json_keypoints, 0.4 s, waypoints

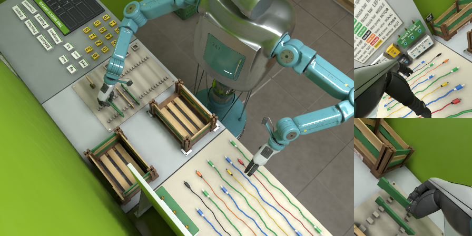R 574 -339 87, 0 0 -100, 100 -7 0, 1, tips 15 38 124, 24 54 125, 6 54 125. L 407 389 219, 0 0 -100, -100 0 0, 96, tips 15 12 123, 21 -106 124, 4 -106 125. Base. Camera 868 335 1476, -30 -24 -92, -64 77 0
{"right": {"points": [573.3, -339.2, 206.7, 563.4, -338.3, 86.6, 584.3, -339.9, 86.7], "thumb": [15.2, 37.9, 123.8], "index": [24.0, 53.8, 125.3], "middle": [6.3, 53.8, 125.4]}, "left": {"points": [407.3, 388.9, 339.5, 349.2, 388.8, 219.5, 465.2, 388.9, 219.4], "thumb": [15.2, 12.0, 123.1], "index": [21.2, -105.7, 124.2], "middle": [4.1, -106.2, 125.3]}, "base": [0.0, 0.0, 0.000]}

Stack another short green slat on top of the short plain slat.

{"right": {"points": [535.3, -217.0, 269.0, 523.7, -218.2, 149.2, 542.5, -211.4, 148.9], "thumb": [17.1, 51.8, 118.6], "index": [21.8, 47.0, 122.7], "middle": [5.6, 46.3, 122.0]}, "left": {"points": [407.4, 389.0, 339.4, 349.2, 389.0, 219.4, 465.2, 389.0, 219.3]}}
